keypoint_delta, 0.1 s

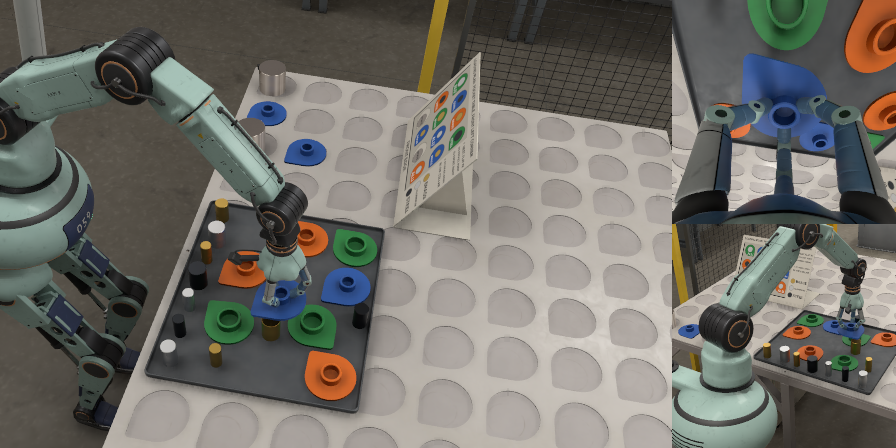R -28 1177 870, 1 100 -1, 43 0 90, 31, tips 0 -23 146, 20 12 146, -20 12 146. Base. Camera 1292, 5 74 67, 100 -7 0

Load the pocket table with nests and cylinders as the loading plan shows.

R506505561505500515492500488t500516493i480487489m519488490 B500500500
